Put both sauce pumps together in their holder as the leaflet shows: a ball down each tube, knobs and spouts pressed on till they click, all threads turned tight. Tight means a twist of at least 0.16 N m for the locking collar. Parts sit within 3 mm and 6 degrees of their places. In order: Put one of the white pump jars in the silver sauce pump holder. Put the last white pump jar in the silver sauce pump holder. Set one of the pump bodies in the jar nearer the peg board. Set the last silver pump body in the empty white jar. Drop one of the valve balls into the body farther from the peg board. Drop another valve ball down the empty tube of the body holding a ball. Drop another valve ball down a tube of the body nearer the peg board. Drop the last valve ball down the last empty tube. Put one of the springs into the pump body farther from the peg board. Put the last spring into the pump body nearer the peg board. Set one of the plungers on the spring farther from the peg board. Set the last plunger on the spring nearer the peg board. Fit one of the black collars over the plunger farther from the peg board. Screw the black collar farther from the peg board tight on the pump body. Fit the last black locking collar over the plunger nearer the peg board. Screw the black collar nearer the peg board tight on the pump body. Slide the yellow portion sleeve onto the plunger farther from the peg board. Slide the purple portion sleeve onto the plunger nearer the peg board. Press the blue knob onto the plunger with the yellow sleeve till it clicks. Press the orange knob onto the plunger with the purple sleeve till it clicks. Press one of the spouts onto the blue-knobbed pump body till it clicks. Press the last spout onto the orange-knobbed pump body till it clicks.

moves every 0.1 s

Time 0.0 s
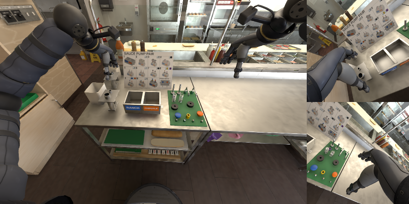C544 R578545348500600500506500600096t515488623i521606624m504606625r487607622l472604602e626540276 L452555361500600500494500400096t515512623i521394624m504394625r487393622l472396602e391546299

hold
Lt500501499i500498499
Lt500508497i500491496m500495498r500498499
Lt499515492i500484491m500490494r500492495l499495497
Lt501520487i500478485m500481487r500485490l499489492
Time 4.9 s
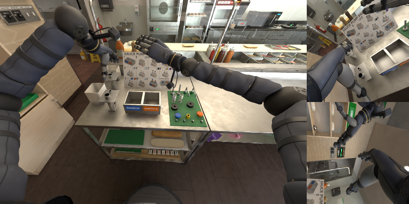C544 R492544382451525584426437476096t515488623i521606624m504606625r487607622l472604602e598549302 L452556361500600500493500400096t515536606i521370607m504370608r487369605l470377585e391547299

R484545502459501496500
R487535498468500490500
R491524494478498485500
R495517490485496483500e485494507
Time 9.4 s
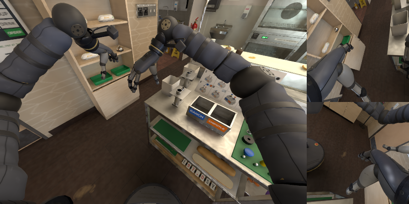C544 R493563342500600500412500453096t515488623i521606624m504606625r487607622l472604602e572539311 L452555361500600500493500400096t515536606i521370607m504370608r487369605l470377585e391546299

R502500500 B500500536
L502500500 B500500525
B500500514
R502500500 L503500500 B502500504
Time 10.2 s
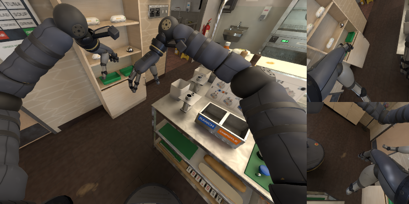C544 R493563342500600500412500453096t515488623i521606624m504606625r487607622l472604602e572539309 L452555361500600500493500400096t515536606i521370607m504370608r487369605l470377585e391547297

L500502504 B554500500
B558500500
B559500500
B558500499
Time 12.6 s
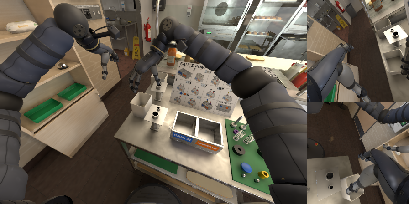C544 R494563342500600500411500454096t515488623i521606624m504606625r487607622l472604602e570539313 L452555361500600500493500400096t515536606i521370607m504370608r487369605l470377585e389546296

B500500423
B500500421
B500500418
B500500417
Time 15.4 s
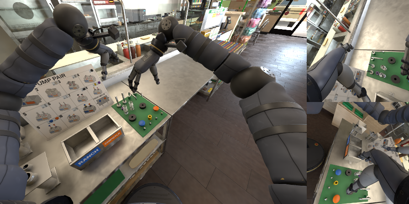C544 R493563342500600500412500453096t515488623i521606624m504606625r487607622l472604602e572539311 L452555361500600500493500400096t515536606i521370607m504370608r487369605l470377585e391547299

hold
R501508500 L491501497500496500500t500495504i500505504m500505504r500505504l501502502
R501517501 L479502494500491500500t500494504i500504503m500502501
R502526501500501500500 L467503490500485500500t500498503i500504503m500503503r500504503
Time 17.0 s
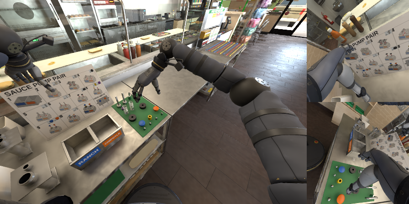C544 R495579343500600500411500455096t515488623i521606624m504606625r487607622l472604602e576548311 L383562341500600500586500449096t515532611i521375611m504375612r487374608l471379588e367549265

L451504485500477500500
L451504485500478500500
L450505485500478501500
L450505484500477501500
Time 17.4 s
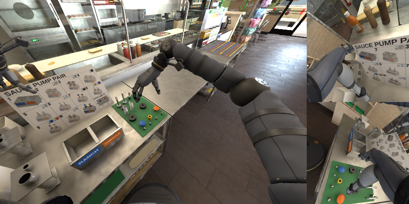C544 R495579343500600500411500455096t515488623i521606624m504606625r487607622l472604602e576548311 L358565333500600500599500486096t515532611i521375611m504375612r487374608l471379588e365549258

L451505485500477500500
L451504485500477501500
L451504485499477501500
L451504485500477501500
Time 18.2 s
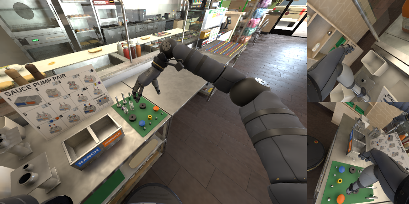C544 R495579343500600500411500455096t515488623i521606624m504606625r487607622l472604602e576548311 L314570320501600500585499553096t515532611i521375611m504375612r487374608l471379588e366544261

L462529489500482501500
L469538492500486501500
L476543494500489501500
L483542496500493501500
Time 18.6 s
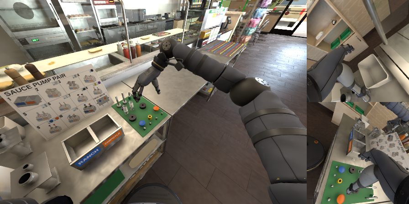C544 R495579343500600500411500455096t515488623i521606624m504606625r487607622l472604602e576548311 L301587316501600499572500570096t515532611i521375611m504375612r487374608l471379588e369546269

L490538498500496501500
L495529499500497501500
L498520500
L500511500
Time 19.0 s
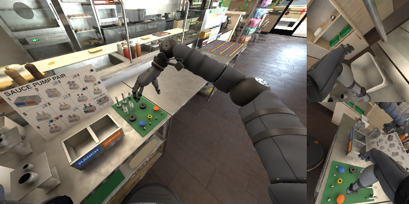C544 R495579343500600500411500455096t515488623i521606624m504606625r487607622l472604602e576548311 L299599315500600499569501572096t515532611i521375611m504375612r487374608l471379588e371550273

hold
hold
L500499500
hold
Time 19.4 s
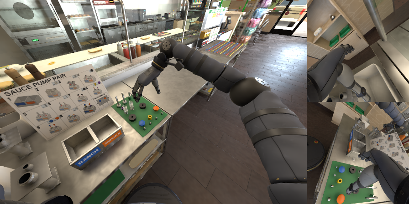C544 R495579343500600500411500455096t515488623i521606624m504606625r487607622l472604602e576548311 L299599315500600499569501572096t515532611i521375611m504375612r487374608l471379588e370551273

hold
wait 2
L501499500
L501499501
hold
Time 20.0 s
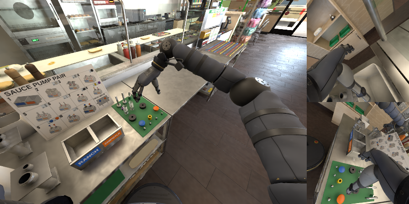C544 R495579343500600500411500455096t515488623i521606624m504606625r487607622l472604602e576548311 L299599316500600499569501572096t515532611i521375611m504375612r487374608l471379588e371551273

hold
hold
L502499501500506500500t500493505i500507506m500507506r500508506l501505505
L504497503500513500500t500490507i500510508m500510508r500510508
L505496504501521500500t500492506i500503501m500501500r500505504
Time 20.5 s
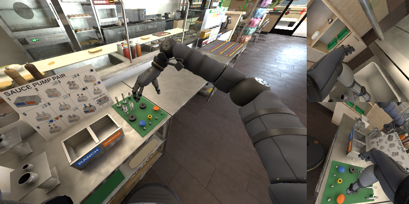C544 R495579343500600500411500455096t515488623i521606624m504606625r487607622l472604602e576548311 L300599316500600499576501565096t515527615i521380616m504380617r487380613l471382592e368551268

L506495505501528499500t500501499i500503502m500502502r500502501l500502502
L507494506500531499500t500502498i500502502m500502502r500502501l500504503
L508494507500532500500t500501498i500503502m500504503r500503502
L508494508500533500500t500498502i500503502m500504502
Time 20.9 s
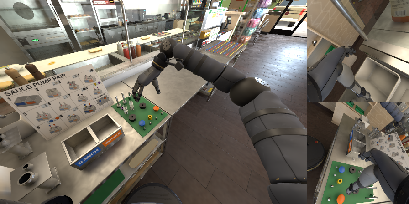C544 R495579343500600500411500455096t515488623i521606624m504606625r487607622l472604602e576548311 L303597319500600500597500524096t515525615i521384618m504383619r487383615l472387596e364550253

L508494507500533499500t500495503i500502501m500501500
L508494507500533499500t501488505i500508503m500504501
L508494507501533500500t500501499i500501500m500500501
L508494507501533500500t500499500m500499500
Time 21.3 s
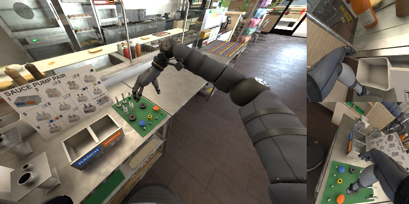C544 R495579343500600500411500455096t515488623i521606624m504606625r487607622l472604602e576548311 L307594323500600500596500473096t515517619i521390620m504386620r487384616l472387596e363549241

L507495507500532499500t500505499i500495499m500499500l500500501
Re500500501 L506502506500529499500t503501500e500504491
L505510505500524500500t501501500i500499500
L503515503501514500500t499500500
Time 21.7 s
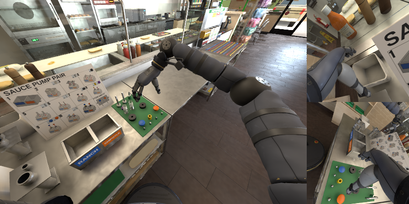C544 R495578343500600500411500455096t515488623i521606624m504606625r487607622l472604602e576547311 L309594325500600500576500435096t517521618i521385619m504385620r487384616l472387596e362549237

L502516501500506500500
L501510500
L501503500
hold
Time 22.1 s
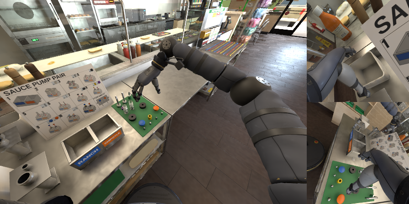C544 R495578343500600500411500455096t515488623i521606624m504606625r487607622l472604602e576547311 L310599326500600500572500431096t515522618i521385619m504385620r487384616l472388597e362549236

hold
L499506500
L499512501
L500517501
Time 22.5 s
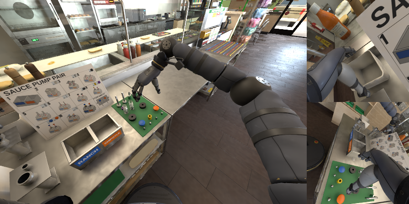C544 R495578343500600500411500455096t515488623i521606624m504606625r487607622l472604602e576547311 L310602326500600500572500431096t515522618i521385619m504385620r487384616l472388597e362549237

L500518500
L500515499
L500512499
L501508499
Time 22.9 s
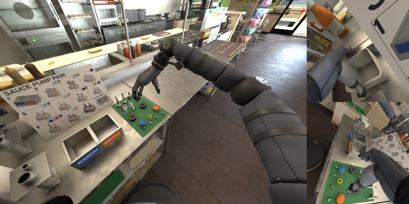C544 R495578343500600500411500455096t515488623i521606624m504606625r487607622l472604602e575547311 L309607326500600500572500431096t514523618i521385619m504385620r487384616l472388597e362549238

L501507499500500500500t501498500
Lt502498500
L499506499
R501500500 Lt503495503i500506503m500504503r500504502l500503502
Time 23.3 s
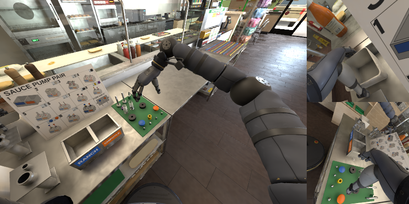C544 R495578343500600500411500455096t515488623i521606624m504606625r487607622l472604602e575547312 L310607326502600499572498431096t514522617i521385619m504385620r487384616l472388597e362549239

R508500500500502500500 Lt502495503i500506504m500505503r500504503l500504503
R518500499500503500500 Li500506503m500505503r500504503l500504503
R531500497500505500500 Li500506503m500506503r500504503l500505503
R541500495500507500500 Li500507503r500505503l500505504
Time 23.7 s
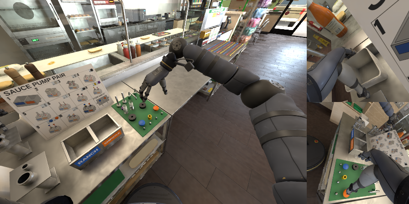C544 R505578342500600500408500460096t515488623i521606624m504606625r487607622l472604602e584548309 L310607326501600499572498431096t514523618i521392623m504389624r488390620l472394601e362549239

R546500495500508500500e544502482 Lt501491504i500503501m500506502r500506502l500505503
R548500496500508500500e543500479 Lt501491504i500499499m500507501r500506501l500502502
R548500496499508500500e540501477 L499505500t501492504m500505500r500506500
R548500495499508499500e537502475 L498504500t502491504m500505500r500505500l500501501
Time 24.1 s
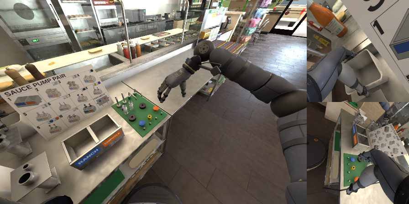C544 R527578340499600500404499472096t515488623i521606624m504606625r487607622l472604602e603550300 L310608326502600499572498431096t513521619i521396625m504397625r488397621l472397603e362549239

R548499495499508499500e536500473 L498500500t502490504m500506500r500505500l501504502
R548500495500508500500 L499495499t502488504m500506500r500505500l500504502
R549500495500508500500 L499487500m500506500r500505500
R550500495499508499500 L499476500t500498501i500501501m500501501r500501500l500500501
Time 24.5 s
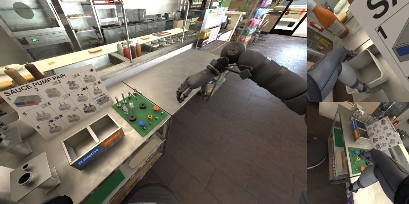C544 R549578337500600500401500484096t515488623i521606624m504606625r487607622l472604602e619551286 L310604326500600499572499431096t516514622i521396625m504401625r488401621l472401605e363549237

R550499495499508500500 L500462500t499494502i500504501m500503500r500502500l500502501
R549500495500507500500 L501452500t498487503i500506502m500505500r500503501
R547500495500507499500e519498472 L501447500t500484504i500508502m500505500l500503501
R542500496500507499500e516496475 L500447500t500484503i500510501m500507500r500502500l500504502e499501511
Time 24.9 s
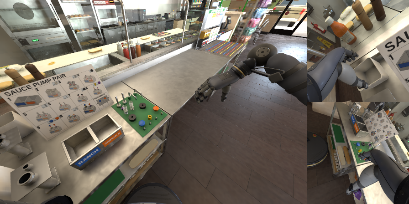C544 R570578335500600500400500496096t515488623i521606624m504606625r487607622l472604602e628551274 L310583326500600500572500431082t515501626i521403627m504406625r488404622l473406607e362548238

R532500497500505500500e511498481 L499448500t500500499i500500499m500503500r500502500
R516500498 L499466500t500503498i500498498m500505500r500504500l500506502
L500489501t500505498i500499499m500505500r500504500l500504501
Lt500499499r500504500l500506501
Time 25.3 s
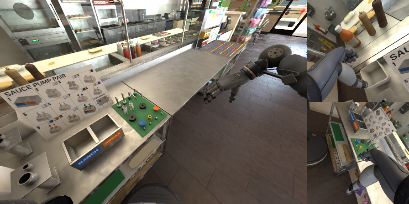C544 R577579334500600500400500499096t515488623i521606624m504606625r487607622l472604602e631551268 L309571326500600500572500431078t515501624i521405626m504412625r488408622l473412609e362548242

R499500500 L499501500t500495500i500504500m500505500r500504500l500504500
Lt500495500i500504500m500505500r500504500l500504500
Lt500495500m500505500r500504500l500504500
Lt500495500i500504500m500505500r500504500l500504500
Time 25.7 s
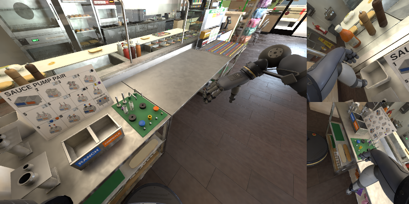C544 R577579334500600500400500499096t515488623i521606624m504606625r487607622l472604602e631551269 L309571326500600500572500431067t515495624i521409626m504418625r488413622l473418609e362548242

Lt500495500i500504500m500505500r500505500l500504500
L500500500t500495500m500505500r500505500l500504500
Lt500495500i500504500m500505500r500505500l500504500
Lt500495500i500504500m500505500r500505500l500504500
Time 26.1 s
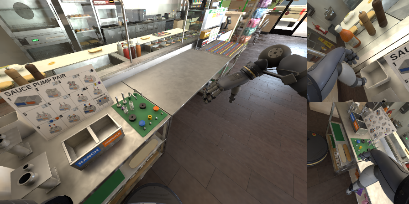C544 R577579334500600500400500499096t515488623i521606624m504606625r487607622l472604602e631551268 L310571326500600500572500431056t515490624i521414626m504424625r488419622l472423609e363548242

Lt500495500i500504500m500505500r500505500l500504500
Lt500495500i501504500m500505500r500505500l500504500
Lt500495500i501504500m500505500r500505500l500504500
Lt500496500i500505500m500505500r500505500l500504500
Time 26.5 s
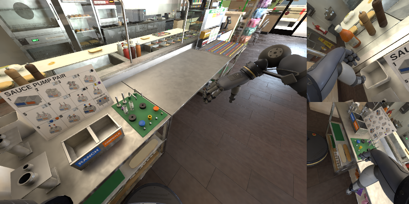C544 R577579334500600500400500499096t515488623i521606624m504606625r487607622l472604602e631551268 L310571326500600500572500431044t515484624i521419626m504430625r488425622l472427609e363548242

Lt500496500i500505500m500505500r500505500l500505500
Lt500496500i500505500m500505500r500506500l500505500
Lt500495500i500506500m500505500r500506500l500505500
Lt500495500i500506500m500505500r500506500l500506500
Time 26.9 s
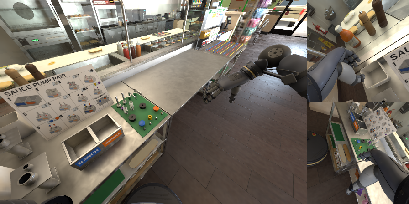C544 R577579334500600500400500499096t515488623i521606624m504606625r487607622l472604602e631551269 L310571326500600500572500431035t515480624i521425626m504436625r488431622l472433609e362548242

Lt500495500i500506500m500505500r500506500l500506500
Lt500495500i500506500m500505500r500506500l500506500
Lt500495500i500506500m500505500r500506500l500506500
Lt500495500i500506500m500505500r500506500l500506500
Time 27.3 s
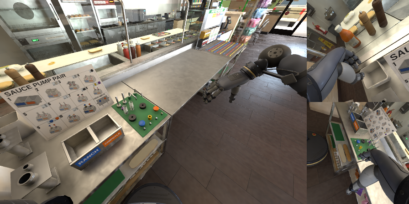C544 R577579334500600500400500499096t515488623i521606624m504606625r487607622l472604602e631551269 L310571326500600500572500431021t515473624i521433626m504442625r488439622l472441610e362548242

Lt500495500i500506500m500505500r500506500l500506500
Lt500495500i500506500m500505500r500506500l501505500
Lt500495500i500506500m500505500r500506500
Lt500495500i500506500r500505500
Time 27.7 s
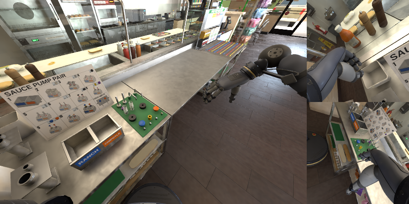C544 R577579334500600500400500499096t515488623i521606624m504606625r487607622l472604602e631551269 L310571326500600500572500431008t515468625i521440626m504448626r488446622l473447610e363548242

Lt500494500i500506500
R499500500 L500501500t499500500i500498500m500491500r500492499l499494500
R492500501500499500500 L500509500t500510500i500488500m500481501r500482500l499483500
R483500502500497500500 L500519499t500520500i500484500m500478500r500480500l499476500
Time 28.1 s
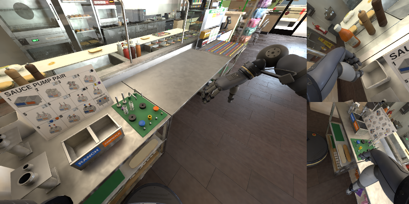C544 R574579334500600500400500498096t515488623i521606624m504606625r487607622l472604602e630551269 L309574326500600500572500431018t515470625i521437626m504437626r488437622l472437610e362548241

R471499503500495500500 L499531500t500526500i500479500m500473500r500473500l501475500
R460499504500494500500 L499541500t500527499i500472499m500472499r500478501l499474498
R454500505500493500500 L500543499t500524500i500470499m500477501r500472500l500478496
R452500505500492500500e478498530 L500539499t500524497i500472496m500477499r500476499l501482493
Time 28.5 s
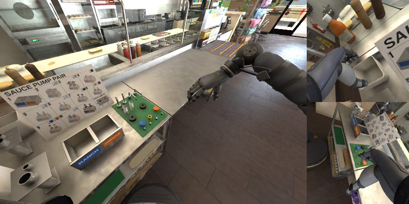C544 R557578336500600500401500487096t515488623i521606624m504606625r487607622l472604602e624552279 L310591326500600500572500431082t515501625i521403626m504406626r488405623l471405607e362548237

R451500505500492500500e476495529 L500530500t500518497m500482498r500480497
R451500505500493501500 L500521500l501493496
R452500505500493501500 L500511500
R452500505500492500500 Lt500501499i500499500
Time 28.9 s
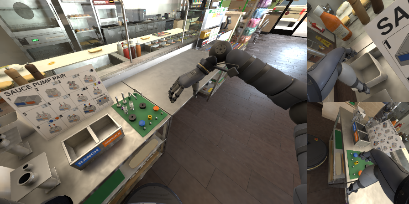C544 R535578339500600499403500476096t515488623i521606624m504606625r487607622l472604602e612551292 L309599326500600500572500431096t515515622i521391622m504391624r488391620l474400605e362548237

R451499505501492500500
R451500505501492500500e464496525
R451500505500492500500e461496523
R452500505500492501500e459497522
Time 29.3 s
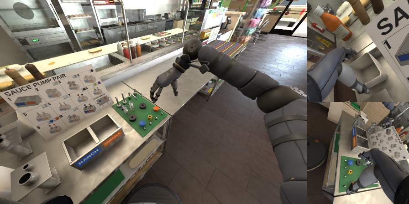C544 R513579341500600499407500464096t515488623i521606624m504606625r487607622l472604602e595550304 L309599326500600500572500431096t515515621i521391622m504390624r488390620l474400604e362549237

R455500505500493501500e460498516
R459500504501494500500e460496515
R468500503501495500500e470497509
R478499502501497501500
